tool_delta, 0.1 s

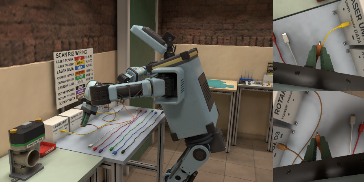R -104 540 1955, -7 91 42, 98 -1 19, 12. L -303 538 1442, -34 91 -26, -60 0 80, 12. Base. Camera 1454, 0 23 97, 100 -1 0

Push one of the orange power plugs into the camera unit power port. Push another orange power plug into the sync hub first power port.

R467460484508499484488 L499519498492500516488 B500500500
